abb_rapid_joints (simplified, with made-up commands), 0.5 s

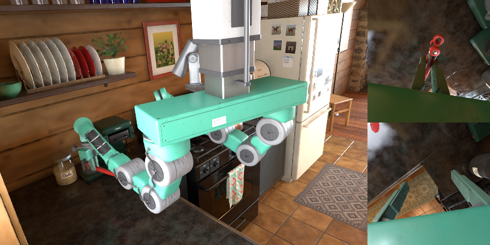R joints -24 36 66 14 138 143 -112, 545 63 235, -3 24 -97, 99 -9 -5, 104. L joints 18 24 61 29 120 150 -37, 566 409 162, 3 -3 -100, 67 -74 4, 14. Torso joints 492. Base. Camera -673 516 816, 83 -43 -36, -48 -87 -8
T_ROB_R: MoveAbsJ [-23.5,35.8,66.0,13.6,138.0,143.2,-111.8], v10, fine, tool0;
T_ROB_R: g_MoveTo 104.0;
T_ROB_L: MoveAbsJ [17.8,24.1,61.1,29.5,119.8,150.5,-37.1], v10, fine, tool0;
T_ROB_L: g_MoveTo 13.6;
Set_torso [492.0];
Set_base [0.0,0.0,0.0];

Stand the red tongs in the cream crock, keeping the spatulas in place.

T_ROB_R: MoveAbsJ [-23.5,35.8,65.9,13.7,138.0,143.2,-111.8], v10, fine, tool0;
T_ROB_L: MoveAbsJ [17.0,24.1,71.0,36.3,116.6,147.8,-42.1], v300, fine, tool0;
T_ROB_L: g_MoveTo 0.1;
Set_base [0.0,-0.2,0.0];
